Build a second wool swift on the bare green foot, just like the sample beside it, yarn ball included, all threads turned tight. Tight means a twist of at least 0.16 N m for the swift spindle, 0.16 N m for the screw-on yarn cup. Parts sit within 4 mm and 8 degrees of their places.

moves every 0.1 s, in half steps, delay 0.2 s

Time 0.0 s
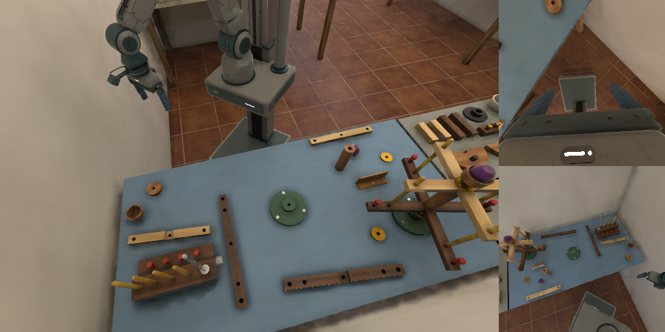C558 R407641409501600500415500553110e459536465

hold
R500494500
R500480500e502482501
R500462500e502464501
R500452500e500452500
R500452500e500454500
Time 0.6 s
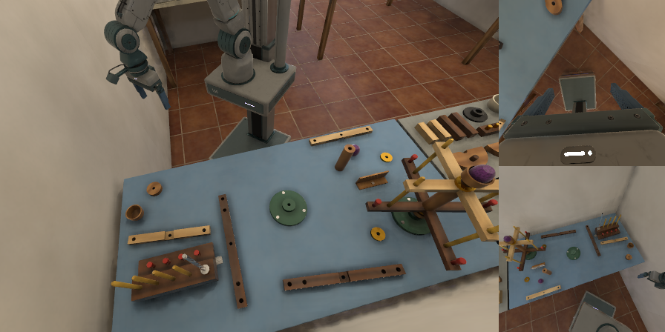C558 R407637409501600500415500553110e459533465

R500460500e497456498
R500478500e497470498
hold
hold
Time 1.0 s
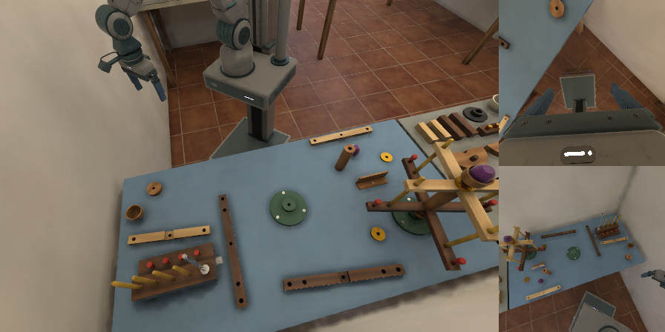C558 R408629409501600500415500553110e459525465

hold
hold
hold
B502500499
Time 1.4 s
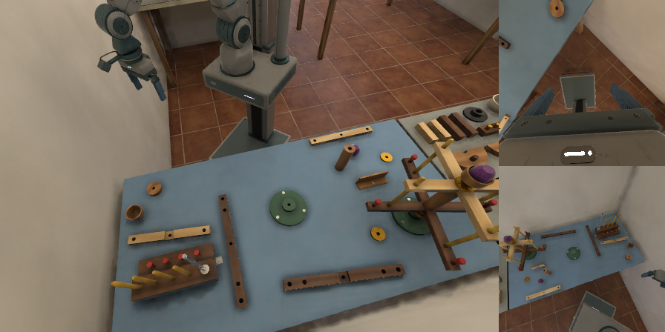C558 R408629409501600500415500553110e459525465

B511500495
B526500488
B541499480
B553499474
R497500501 B559498472
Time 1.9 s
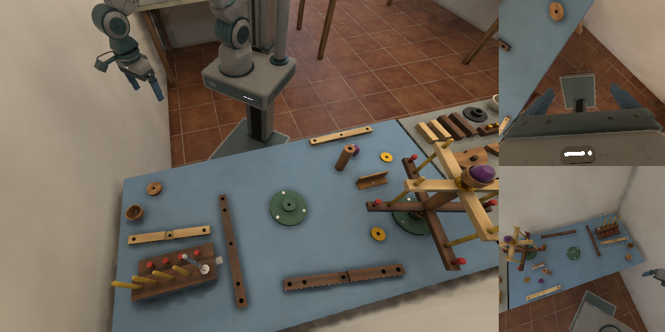C558 R405629407500600500416500554110e456525462

B560499473
B554499475
B543499481
B528499486
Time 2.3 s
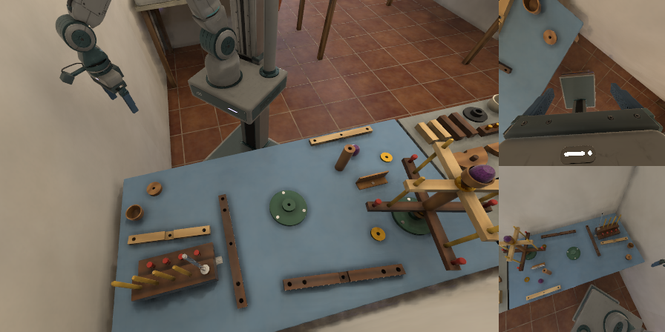C558 R382629393501600500421500561110e437525442

R503498502 B513500496
B504500507
B502500517
B505500528
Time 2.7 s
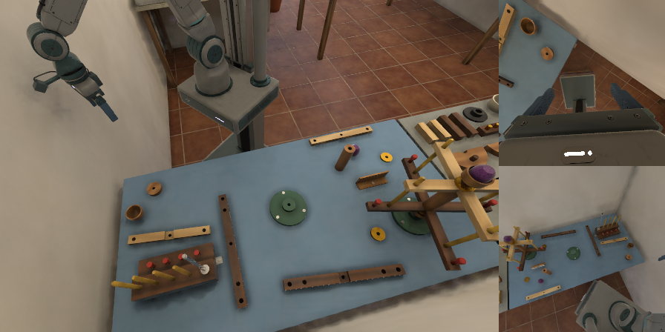C558 R373629388501600500423501564110e431525437

R499502497 B509500539
B512500549
R501500498 B514501558
R501500498 B516501566
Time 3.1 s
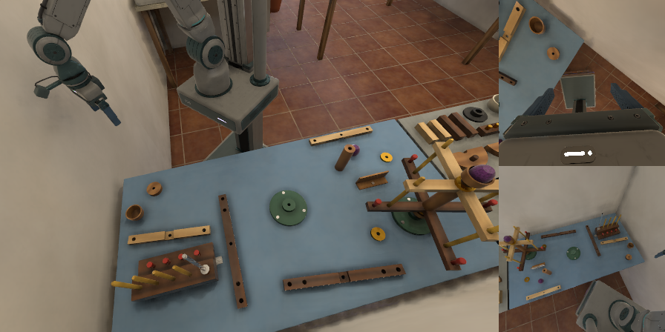C558 R379629379501600500418501557110e433525431

B518501572
R501500498 B519501578
B520501583
B520502587
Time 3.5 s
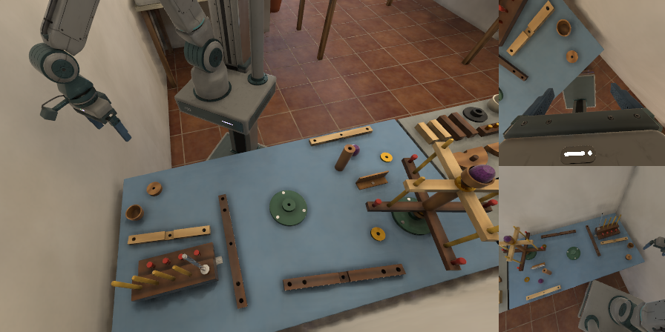C558 R393629359501600500409501541110e437525420

B521502588
B521502588
B521502585
B520502582
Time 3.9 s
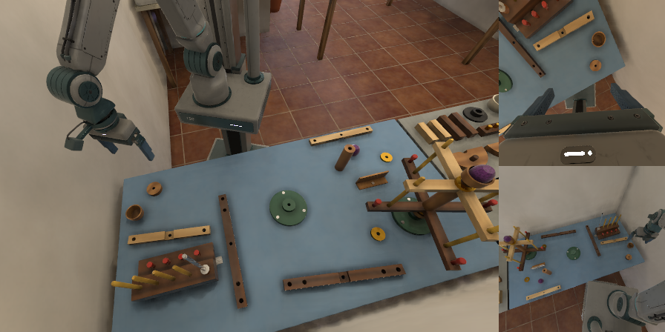C558 R417629338501600501402500518110e444525408

B518502578
B517501572
B516501564
B514501556
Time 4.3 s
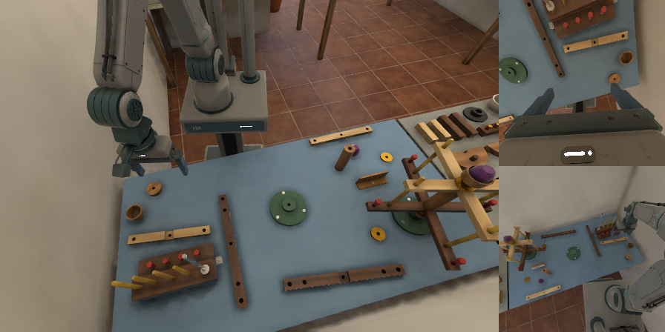C558 R440629326500600501400500498110e451525400

B511501548
B509501538
R497498501 B507501526
B504501515
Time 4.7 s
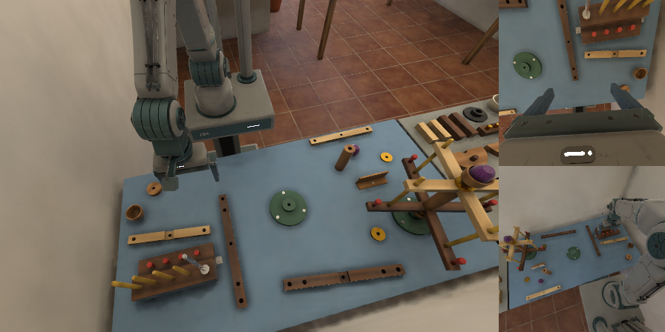C558 R460629319500600501402500482110e459525395

R496500499
hold
R499500502
hold
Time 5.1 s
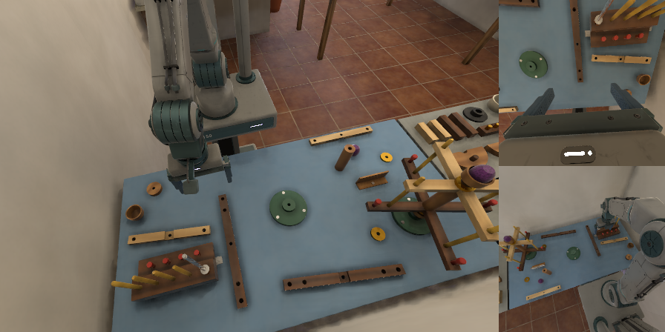C558 R466629317500600501403500476110e462525393

hold
R497496486500492500500 B500500500
R495492468500484500500
R491490448500474500500
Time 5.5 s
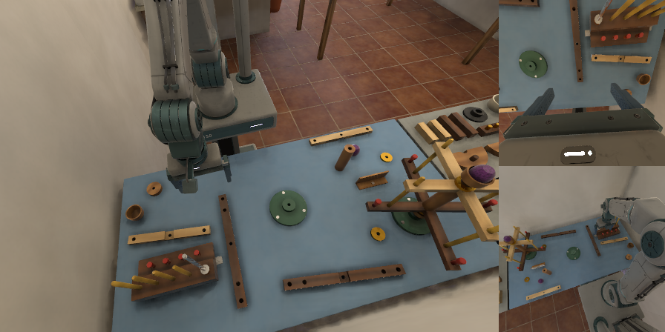C558 R466629318500600501403500476110e462525393

R488490435500468500500
R487488429500464500500
R485488428499464502460
R487486429499462502460
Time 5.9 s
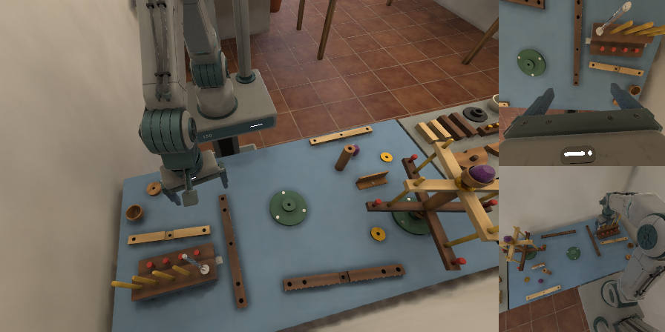C558 R464627307500600501409501458110e461528383

R487484429499462502460
R485488428500464500462
R488494427498464499500
R487500429498464499500
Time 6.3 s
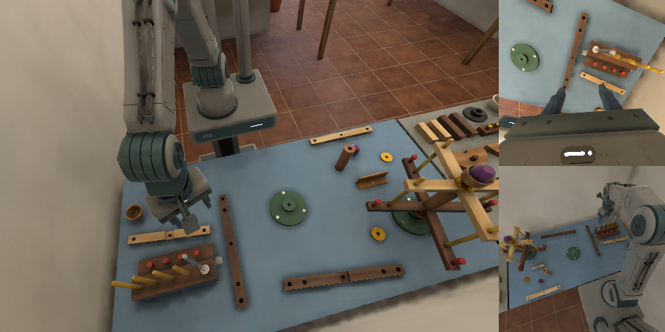C558 R462624294500600501421500438050e460532376

R489508433497466501500
R490516446499472502500
R494520462500478500500
R498514482500486500500
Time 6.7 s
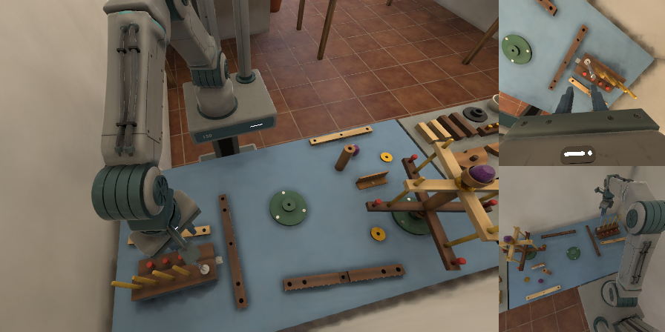C558 R459625278500600500441500419032e457542362

hold
hold
hold
hold
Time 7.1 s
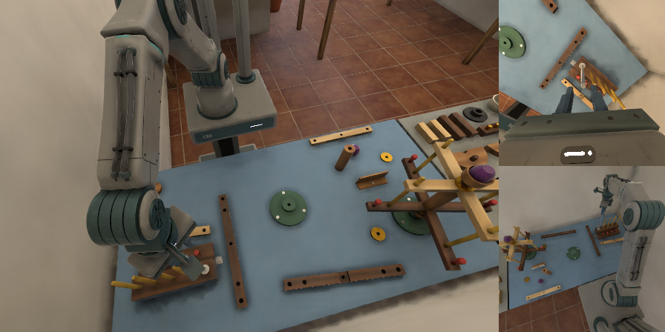C558 R459627275500600500448500415032e456544360

R501514496
R499528494
R499546494
R498554496
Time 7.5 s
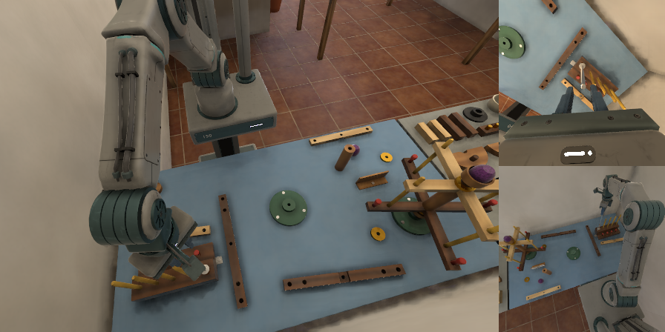C558 R459630274500600500448500415032e456545359

R500552500
R500542500
R500522500
R500508500
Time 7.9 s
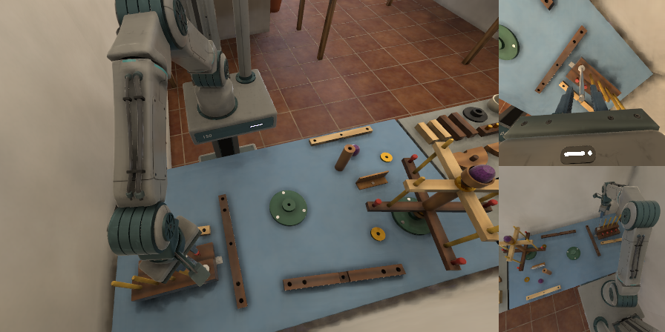C558 R458640274500600500448500415032e456547356

hold
R500500500500500500468
hold
hold
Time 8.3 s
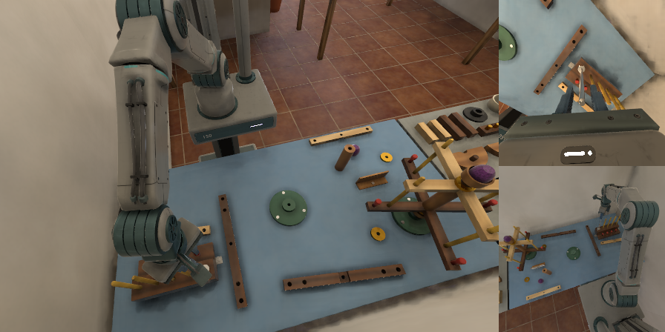C558 R458641274500600500448500415011e456548355

hold
R500500500
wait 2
R500484500
R502470501
R512464508498494499500
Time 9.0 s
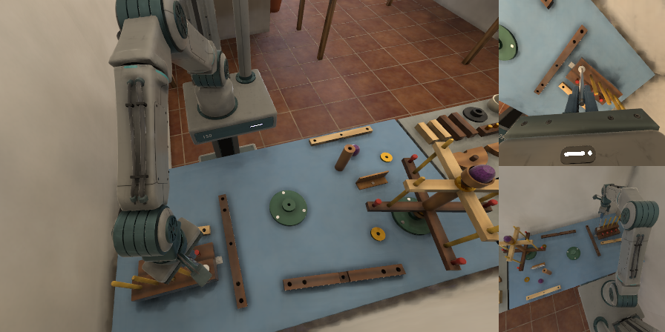C558 R458640274500600500448500415009e456548356

R526470519500486500500
R547472534500476500500
R566474549500468500500
R578476556500462500500
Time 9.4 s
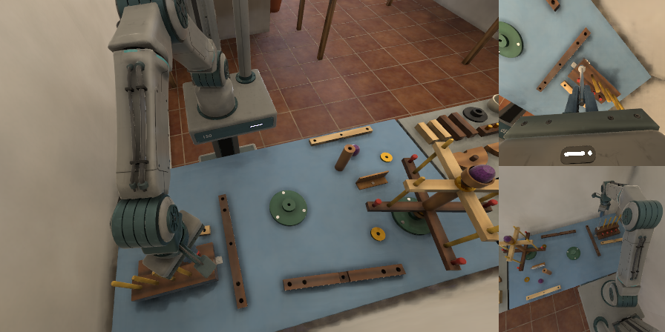C558 R463634277500600500455500410009e457543360

R581480558500460500500
R582488557500460500500
R583494560500460500500
R583500562502460501500
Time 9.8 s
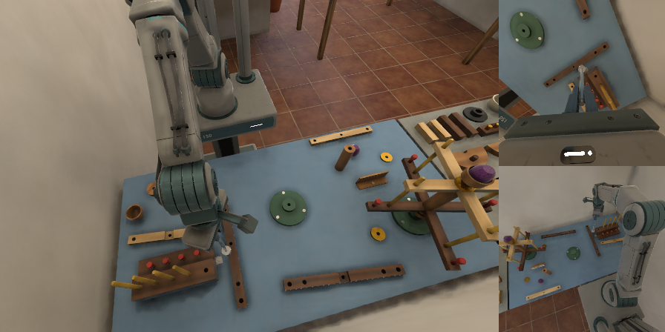C558 R479630289500600499481499402009e462537369

R582506561500460500500
R580510560500460500500
R579512562501460498500
R580514565503460499500
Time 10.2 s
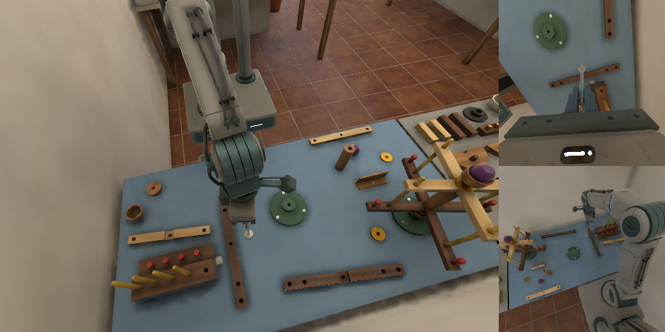C558 R496631301500600499509499400009e466533375

R577516565500460500500
R576516567500460500500
R575516568500460500500
R571518566500462500500
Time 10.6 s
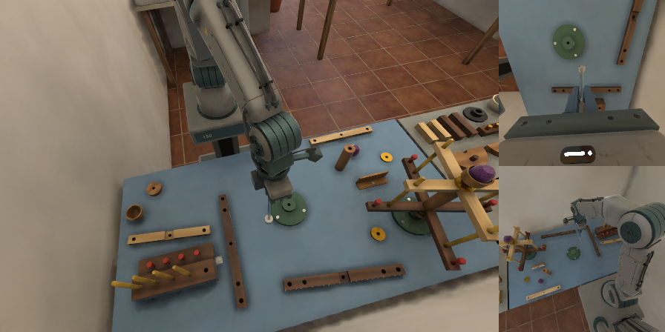C558 R512635314500600499537499407009e470531379

R568518564500462500500
R559516556500468500500
R547516545500474500500
R534520532500480500500
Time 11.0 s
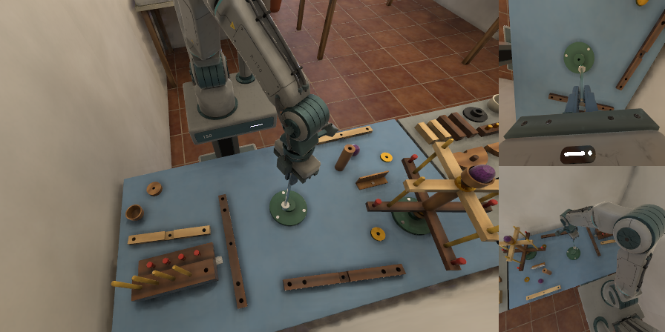C558 R524638326500600499558499418009e473531380

R522522524503484499500
R513516513501490498500
hold
hold
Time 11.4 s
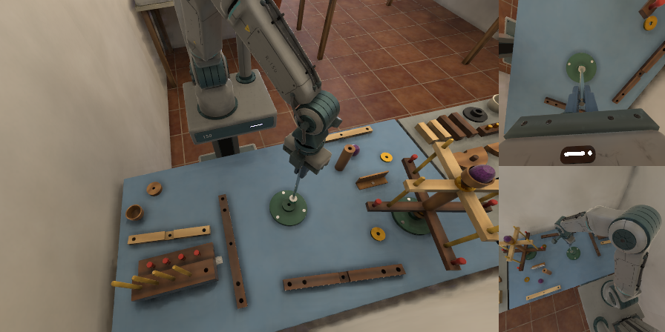C558 R530642332500600500568500427009e476531380

hold
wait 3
R490500493
R482502488501500503500
R480506487
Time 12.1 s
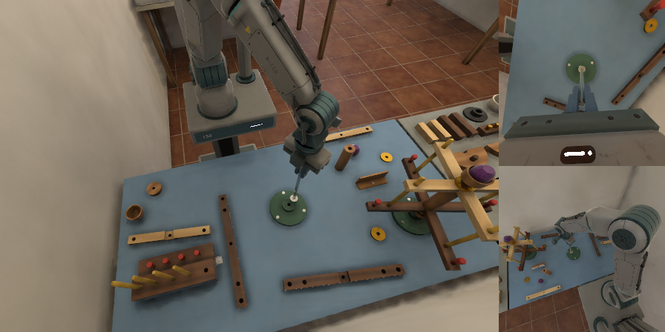C558 R530643332501600500569499427009e476532380

R486508488
hold
R497502498
hold
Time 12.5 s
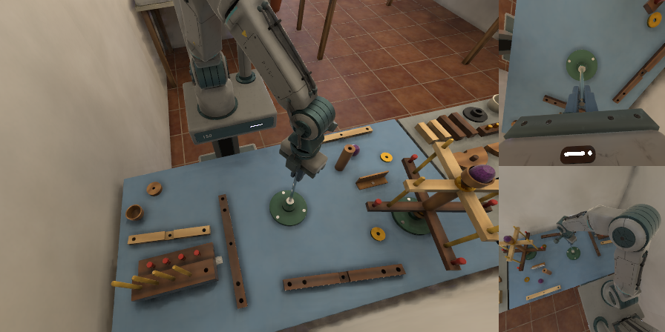C558 R527644330500600500569500427009e475532378

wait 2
R500500500
R500502500
R500506500
R499508502
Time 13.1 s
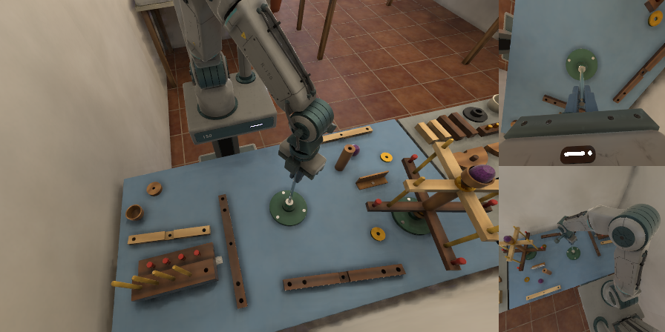C558 R527644330500600500569500427009e475532378

R499508502
R500498500
hold
hold
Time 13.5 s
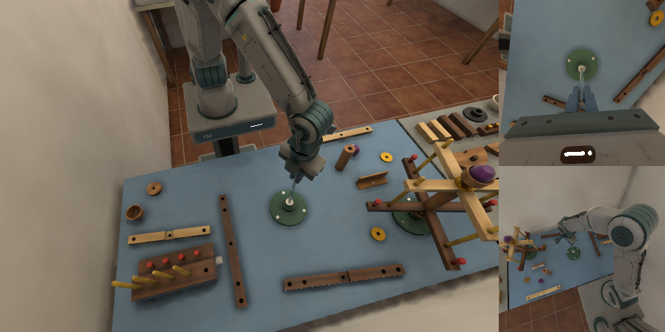C558 R527645330500600500569500427010e476533377

R499498502
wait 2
R499498502499542497500
R499498502499586497500
R499498502499610497500
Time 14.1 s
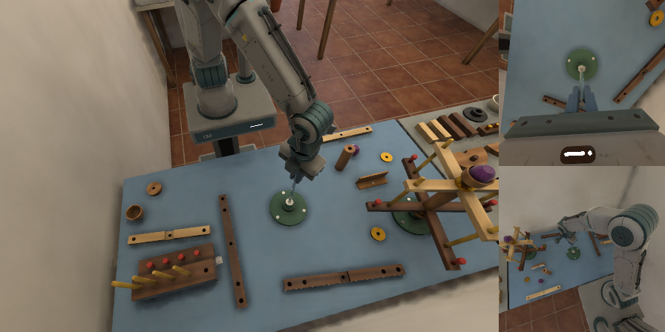C558 R527645330500600500568500426009e476533378

R499498502499612497500
R499498502499612497500
R499498502499612497500
R499498502499612497500
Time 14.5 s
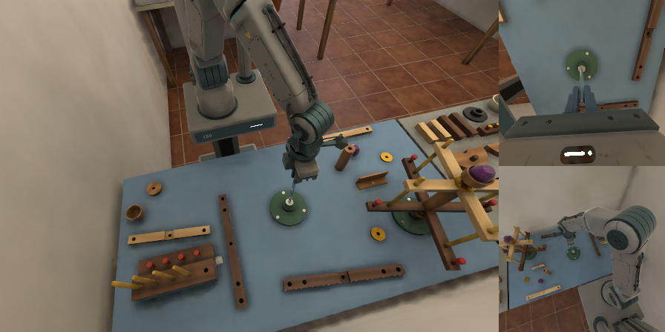C558 R527645329499600500510500400009e479532380

R499498502498612499500
R498498503498612499500
R499498504498612499500
R499498504498612499500
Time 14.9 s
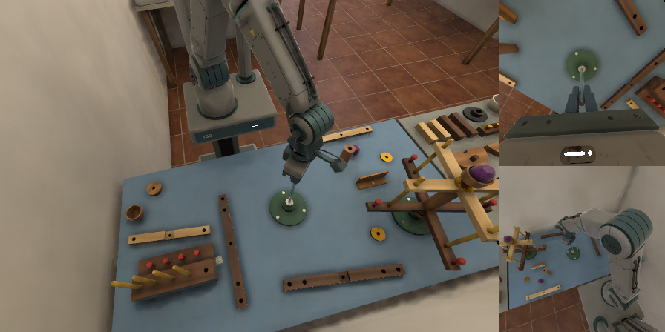C558 R527645329500600501430500428009e484532383

R499498504498612499500
R499498504498612499500
R499498504498610499500
R499498504498610499500
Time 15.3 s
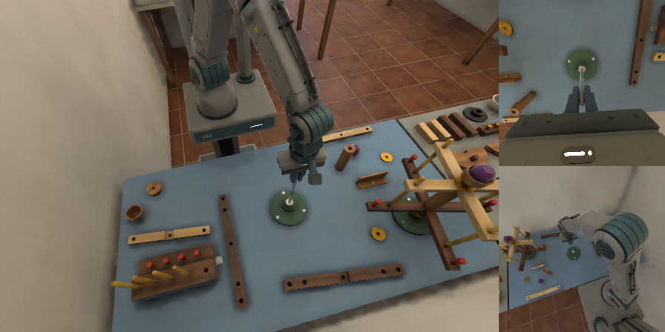C558 R527645329500600501401500488009e487532385

R501498506498612499500
R502498504498612499500
R502498504498612499500
R502498504498612499500
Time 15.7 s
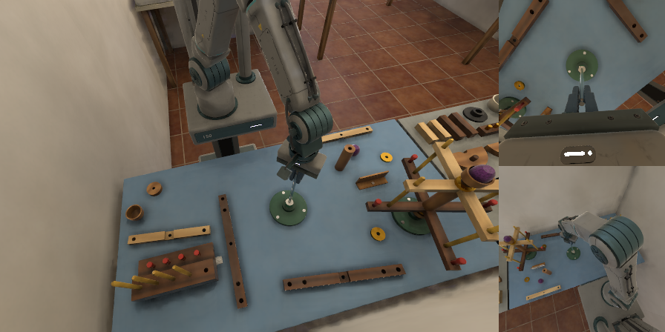C558 R527646329500600500426500568009e491532389

R502498504498612499500
R502498504498612499500
R502498504498610499500
R502498504498610499500
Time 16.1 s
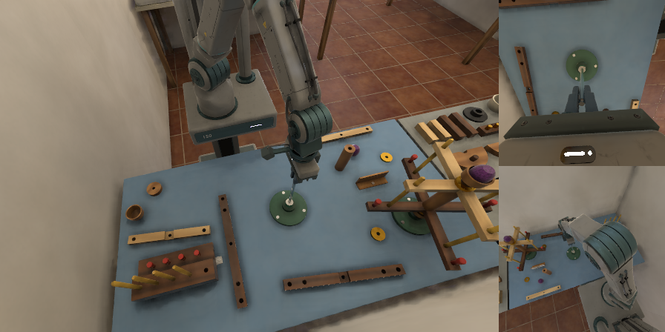C558 R527646329500600500485500599009e494532391

R502500504498604499512
R503500502498570499500
R502500501
R498500499500506500500
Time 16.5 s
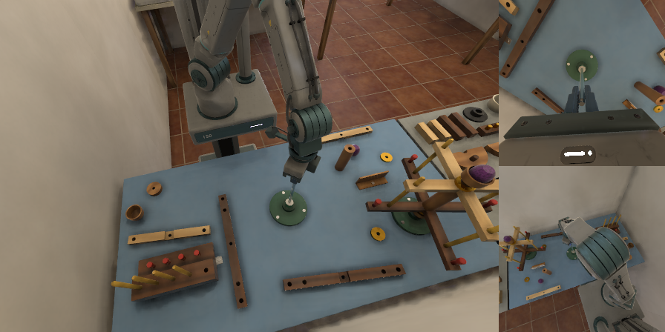C558 R527646330500600500556500583021e499533394

R498500499500492500500
R500500500500454500500
R500500500500410500500
R498498499500386500500
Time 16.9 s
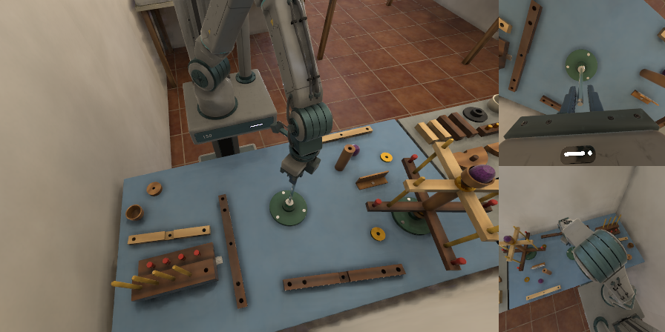C558 R527646330500600500563500577021e499533394

R498498499500380500500
R500500500500380500500
R500500500499380502500
R500500500499380502500
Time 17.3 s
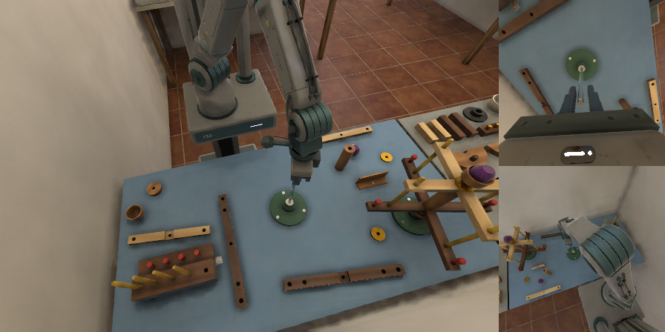C558 R527645330500600500501500600021e495532392

R500500500500382500500
R498500499500382500500
R498500499500380500500
R499500502499380502500
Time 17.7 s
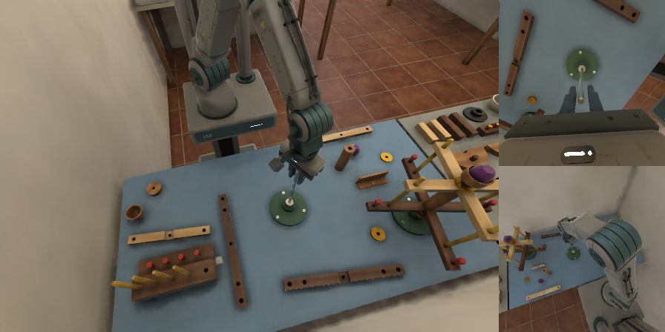C558 R527646330500600500427500568021e491532389

R500500500501380503500
R500500500501380503500
R500500500502380501500
R500500500500382500500
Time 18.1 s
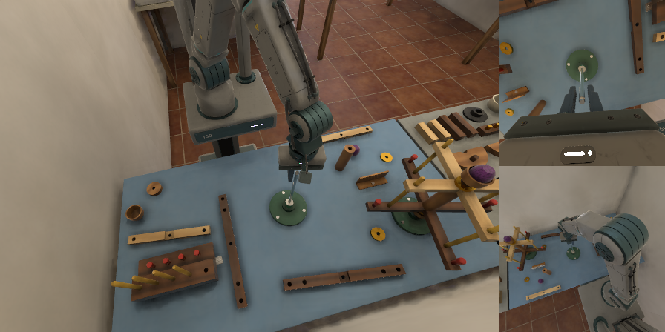C558 R527646330500600500402500481021e486531385

R498500499500382500500
R498500499499380502500
R500500500499380502500
R500500500500380500500
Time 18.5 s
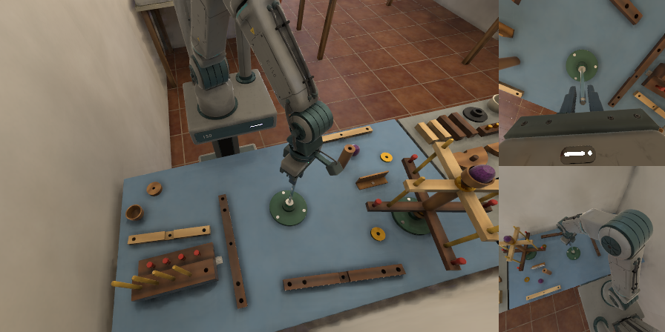C558 R527646330500600500440500420021e482532383

R500500500502380501500
R498500499501380503500
R500500500499388502500
R499500502500428500500
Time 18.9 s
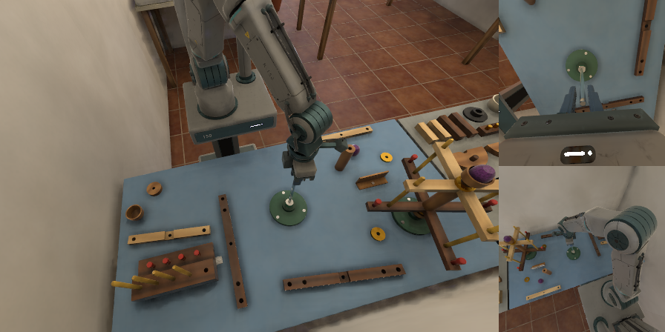C558 R527646330500600500530500404021e477532378

R500500500500470500500
R500500500
hold
hold
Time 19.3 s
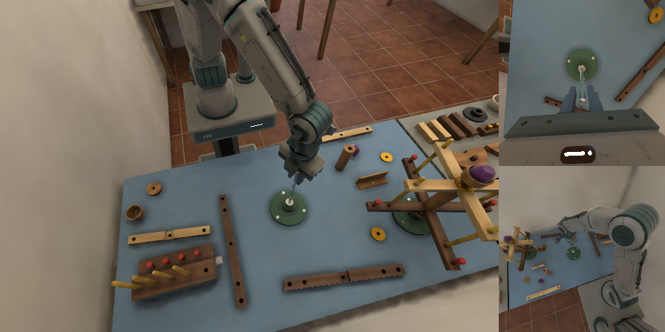C558 R527646330500600500567500426021e475533377

hold
R500500500500500500478
hold
hold
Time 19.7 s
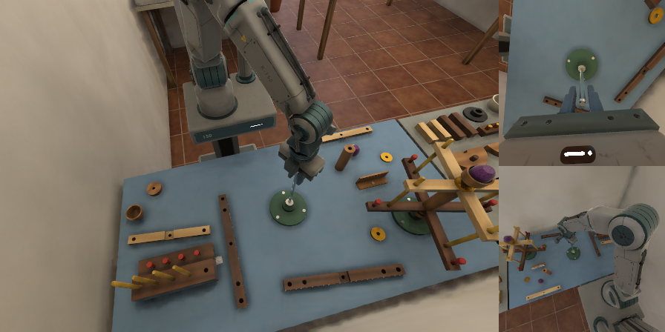C558 R527646330500600500567500425021e475533377

hold
R499500502500508500500
R499500502501548498500
R499500502499590497500
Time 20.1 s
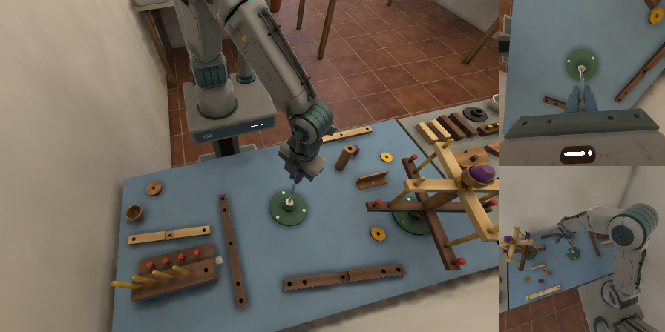C558 R527646329500600500566500424009e475533377

R499500502499614497500
R499500502499620497500
R499498502499622497500
R499498502499622497500
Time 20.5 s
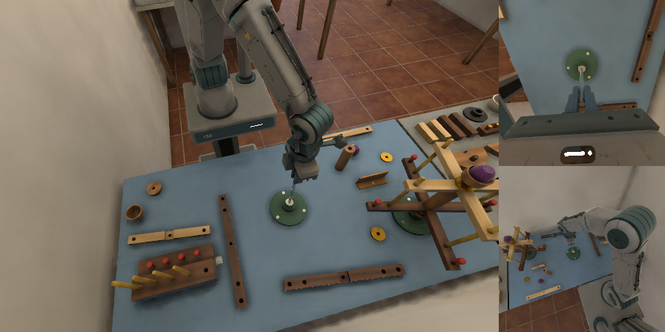C558 R527646329499600500512501401009e478532379

R501498503498622499500
R501498503498620499500
R501498503498620499500
R501498503498622499500
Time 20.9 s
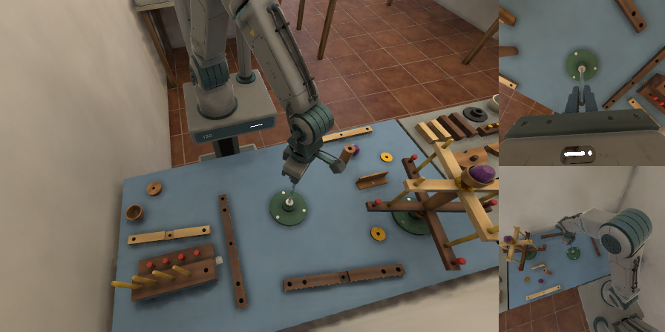C558 R527646329500600501434500425009e482532382

R501498503498622499500
R501498503498622499500
R501498503498620499500
R501498503498620499500
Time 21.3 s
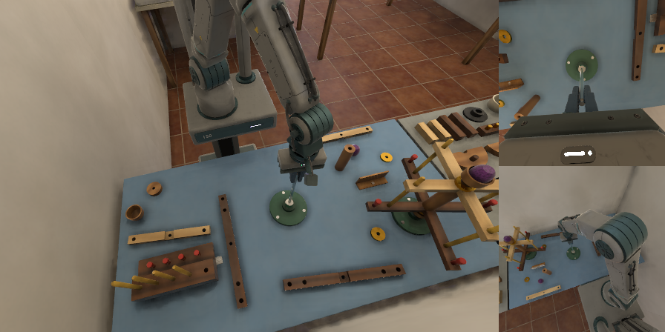C558 R527646329500600501400500509009e487532386

R501498503498620499500
R502498504498622499500
R502498504498622499500
R502498504498622499500
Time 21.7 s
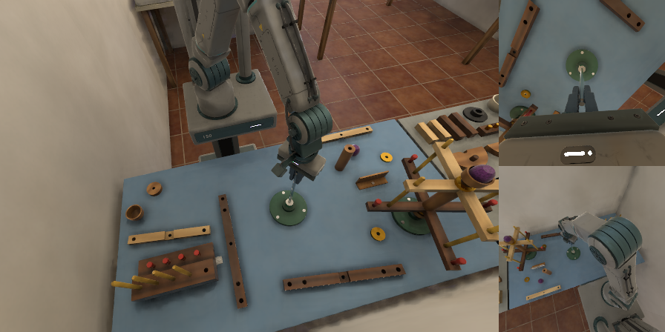C558 R527646329500600501431500573009e490532388

R502498504500620500500
R502500504500620500500
R502500504500620500500e532506524
R502500504500614500512
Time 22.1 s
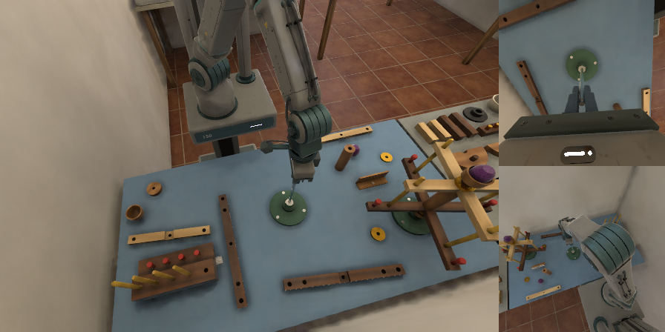C558 R527646329500600500508500600009e495532391

R502498504500576500500
hold
R498500499
R499502497500492500500
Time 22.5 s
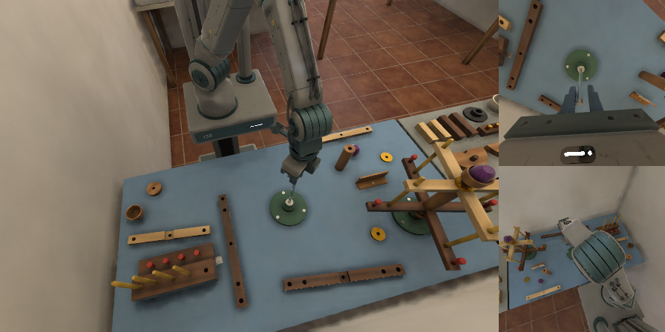C558 R527646330500600500566500575021e500533395

R500500500500454500500
R500500500500412500500
R498498499500386500500
R500500500500380500500
